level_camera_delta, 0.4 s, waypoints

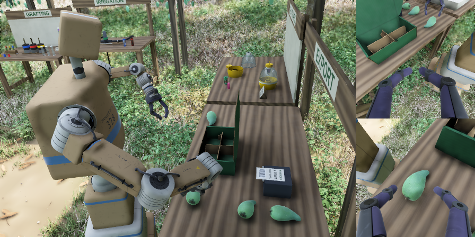R -9 846 883, -17 82 55, 96 0 30, 80, tips 0 -49 146, 0 48 147. L -152 738 1350, 39 69 -61, -83 -1 -55, 14, tips 0 15 146, 0 -15 147. Base. Camera 921, -5 49 87, 100 9 0

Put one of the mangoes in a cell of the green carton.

R492542514500500500501t500500500i500501500 L501499501500500500501i500499500 B500500501
